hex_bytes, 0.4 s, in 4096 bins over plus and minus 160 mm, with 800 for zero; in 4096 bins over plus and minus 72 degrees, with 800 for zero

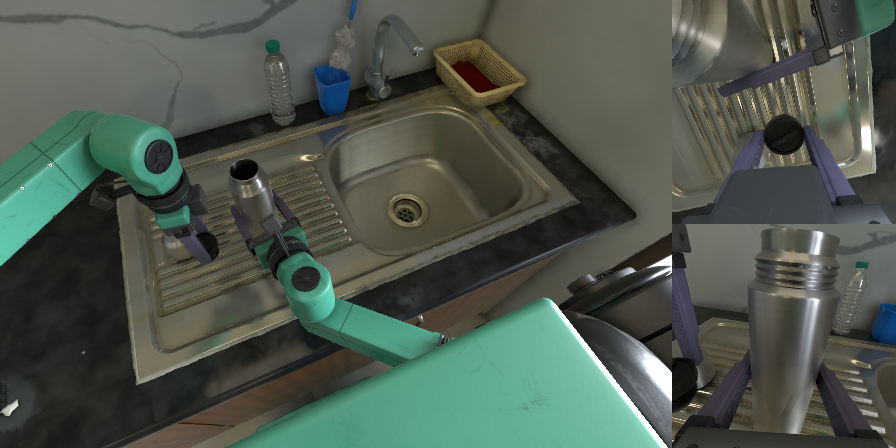R -151 524 363, -50 24 83, 86 0 51, 64. L -231 521 281, 0 100 0, 26 0 -97, 47. Camera 621, 0 85 52, 100 0 0

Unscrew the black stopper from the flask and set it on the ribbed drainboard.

7FF8058018008008005227FD801AA18008038AA890
